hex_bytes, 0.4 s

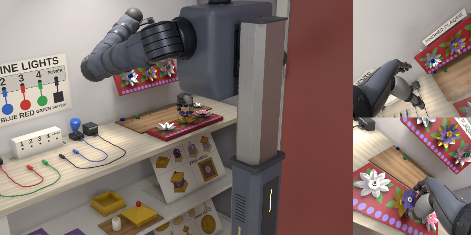R 22 616 1724, -1 100 0, -68 -1 73, 30, tips 15 15 124, 15 78 125, 6 44 70, -10 40 63, -21 40 57. L -231 369 1681, 0 100 0, 69 0 -73, 96, tips 15 12 123, 21 -106 124, 4 -106 125, -13 -107 122, -28 -104 102. Base. Camera 683, -1 35 94, 100 2 0

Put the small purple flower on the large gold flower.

80A7EB8547EA7E07FED68800800800800800800800800800800800800800800800800800800800800800000800800800800800800800800800800800800800800800800800800
